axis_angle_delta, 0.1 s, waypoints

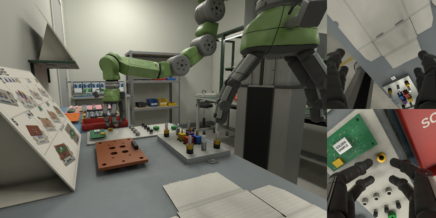R 564 -206 48, 0 0 -100, -50 -87 0, 30, tips 19 -23 147, 18 23 147, -18 22 146, -18 -22 146. L 403 398 174, 0 0 -100, 83 -56 0, 126, tips 18 74 147, 18 -74 147, -18 -74 147, -18 74 147. Base. Camera 661 585 228, -38 -91 -16, -92 39 -1

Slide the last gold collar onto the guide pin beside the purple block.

right position: 0.1 -0.3 -0.6; rotation: -0.08 -0.21 -0.97 0.3; gripper: 3.0; thumb: 0.0 0.0 0.0; index: 0.0 0.0 0.0; middle: 0.0 0.0 0.0; ring: 0.0 0.0 0.0
left position: 0.0 0.0 0.0; rotation: -0.16 0.12 -0.98 0.4
base: 0.0 0.0 0.0
